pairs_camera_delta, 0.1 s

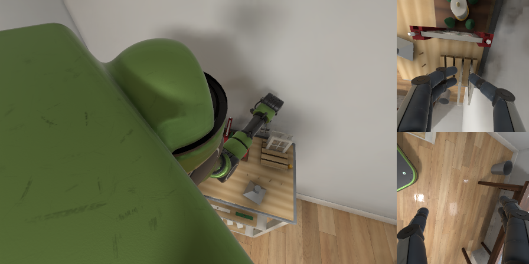R 405 717 578, 43 51 75, 90 -28 -33, 126, tips 0 -75 146, 12 74 147, -12 74 147. L 354 -25 976, 13 65 75, 28 -75 60, 20, tips 0 19 145, 12 -19 146, -12 -18 146. Base. Head 68 55. Camera 998, 0 -58 -82

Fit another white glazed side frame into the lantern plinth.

R: position x=+0 y=+0 z=+0 index index_x=+0 index_y=+0 index_z=+0 middle middle_x=+0 middle_y=+0 middle_z=+0 | L: position x=+15 y=+2 z=-5 grip=+1 thumb thumb_x=+0 thumb_y=+1 thumb_z=+0 index index_x=+0 index_y=+0 index_z=+0 middle middle_x=+0 middle_y=+0 middle_z=+0 | base forward=+0 left=+0 turn_left=+0.0
